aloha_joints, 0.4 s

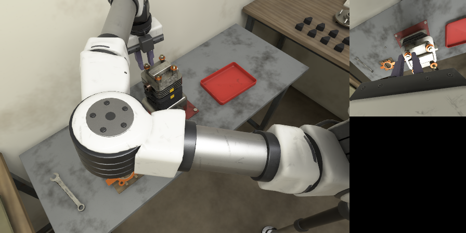R joints -55 102 90 97 79 88 -33, 763 47 977, 1 0 -100, -16 -99 0, 21. Torso joints 645. Base. Camera 305 287 1458, 45 -32 -84, -63 -77 -4
[-0.952, 1.777, 1.564, 1.699, 1.371, 1.542, -0.584, 0.19, 0.645, 0.000, 0.000, 0.000]

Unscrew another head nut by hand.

[-0.951, 1.720, 1.516, 1.701, 1.421, 1.593, 0.317, 0.19, 0.646, 0.000, 0.000, 0.000]
